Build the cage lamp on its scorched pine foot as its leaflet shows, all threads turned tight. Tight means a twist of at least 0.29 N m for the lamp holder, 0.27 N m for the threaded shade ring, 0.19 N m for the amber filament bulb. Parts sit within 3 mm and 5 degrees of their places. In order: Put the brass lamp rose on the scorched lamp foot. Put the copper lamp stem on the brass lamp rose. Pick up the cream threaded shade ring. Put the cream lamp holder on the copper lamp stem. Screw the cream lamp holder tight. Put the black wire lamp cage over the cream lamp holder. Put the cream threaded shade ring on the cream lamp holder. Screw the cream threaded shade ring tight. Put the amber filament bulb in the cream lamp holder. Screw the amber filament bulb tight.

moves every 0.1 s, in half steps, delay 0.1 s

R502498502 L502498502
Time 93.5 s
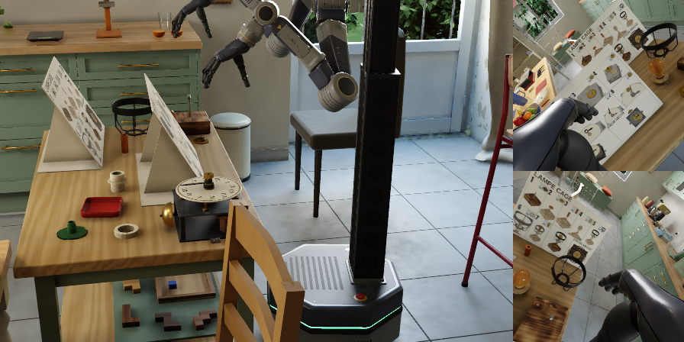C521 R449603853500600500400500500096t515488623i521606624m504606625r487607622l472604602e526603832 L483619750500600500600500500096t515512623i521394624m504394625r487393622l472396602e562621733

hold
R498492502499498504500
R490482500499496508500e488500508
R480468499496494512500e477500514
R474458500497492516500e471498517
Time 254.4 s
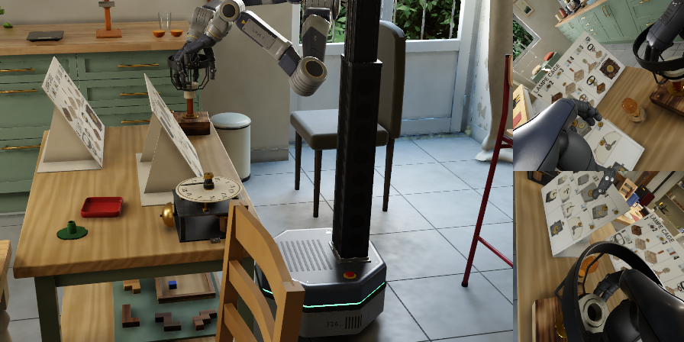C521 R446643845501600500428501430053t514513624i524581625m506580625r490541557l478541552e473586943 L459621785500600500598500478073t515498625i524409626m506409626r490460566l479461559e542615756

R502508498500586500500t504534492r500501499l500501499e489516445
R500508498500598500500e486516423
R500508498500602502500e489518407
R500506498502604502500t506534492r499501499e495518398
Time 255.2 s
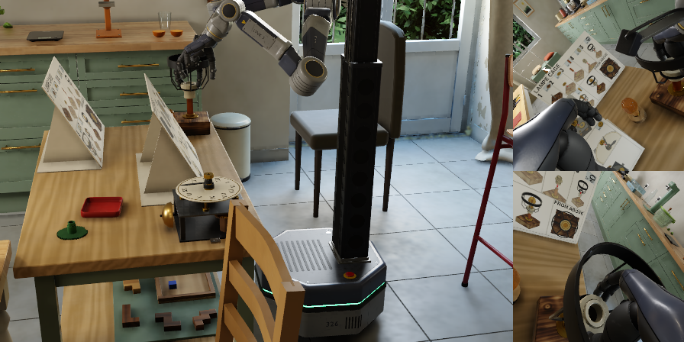C521 R446643845501600499426501568053t512513624i524580625m506580624r490543556l478542551e472593907 L459621785500600500598500478073t515498625i524409626m506409626r490460566l479461559e542615756

R500508500502602500500t509534492e519482412
R500508500502598500500e511444421
R498506500500564502500e506456450
R498506500500526502500
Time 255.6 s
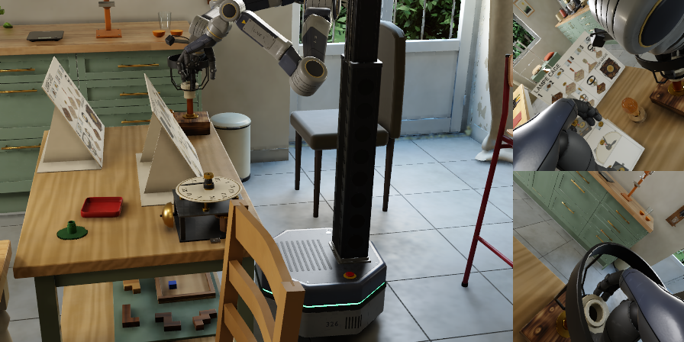C521 R446643845499600500472500596052t511514624i524581625m506581625r490543556l478542551e475586892 L459621785500600500598500478073t515498625i524409626m506409626r490460566l479461559e542615756

R498506502t512533493i498483498m499484497
hold
R498506502498504500500t514533493i497483498
R498506502500518500500e506492489
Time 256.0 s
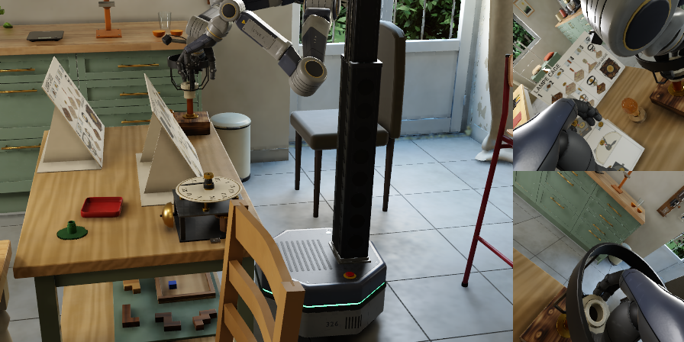C521 R446643845500600499477500597052t510513624i524580625m506581625r490543556l478542551e475586891 L459621785500600500598500478073t515498625i524409626m506409626r490460566l479461559e542615756

R498506502500532500500t515533492e508484475
R498506502500526500500
Rt516534492i497483497
R500506502
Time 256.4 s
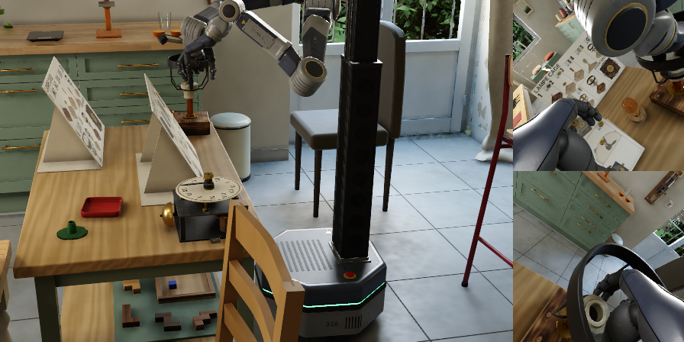C521 R446643845500600500489500599052t509514624i524580625m506581625r490543556l478542551e476583888 L459621785500600500598500478073t515498625i524409626m506409626r490460566l479461559e542615756

Rt518534491
Rt513528495i497486498m499488497
R500502502t506511499i499495499m500495499
R500496502t500499500i500501500m500501500e501486496
R500476502t500498500i500502500m500502500e498464500
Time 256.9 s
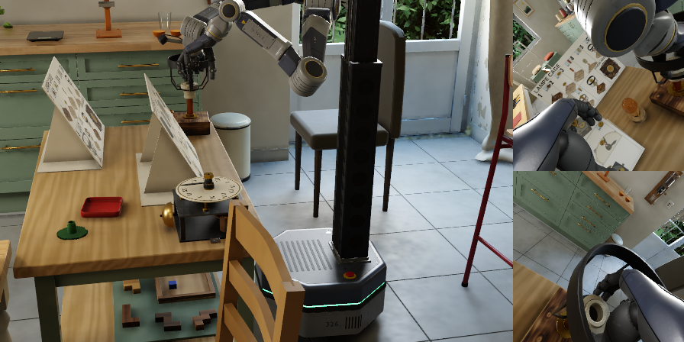C521 R446643844500600500489500599054t509513624i524581625m506582625r490543556l478542551e475582888 L459621785500600500598500478073t515498625i524409626m506409626r490460566l479461559e542615756

R502452502t501497500i500503500m500503500e496444499 L501498504
R504424503t501494500i500505500m500504500r500500501l500500501e498418498 L496492510500502500500e498500498
R504404503t503494500r500500503l500498504e505398495 L485490518500504500500e476488498
R504402503t504497500i499502500r500499504l501497504e515400496 L464508533500508500500
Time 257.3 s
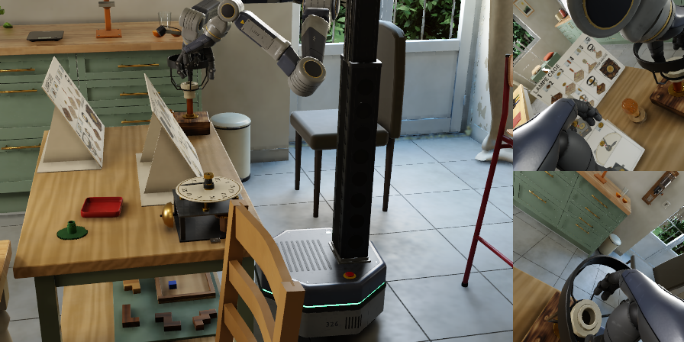C521 R445630845499600500490500600063t509508624i524585625m506585625r490543556l478542551e475565888 L457621786500600501597500477073t515498625i524409626m506409626r490460566l479461559e540614756

R506412503500494498500t504500501r500498506l501499503e519414497 L448536546500514500500
R520432515500474498500t503501501r500499504e508424526 L441556551500520500500
R542454529500452500500r500501503l500500502e496432558 L441566551500522502500
R556474540500436500500r500500502e496440574 L443570551500524502500
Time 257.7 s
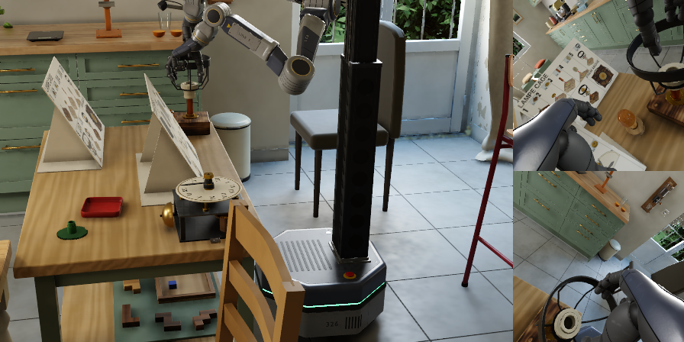C521 R448613846500600500476500597065t514507624i524586625m506586625r490541562l478540555e476547895 L445630795501600501594500465074t515498625i524409626m506409626r490460566l479461559e531615760

R562488543500424498500t501500500r500500502l500500502e491464582 L449572548500524502500
R561496538500418498500e484492585 L454576543500522502500
R553500533500416500500r500500502l501500502e486502583 L457580538500518502500
R550504531500416500500e492504584 L471568526500512502500
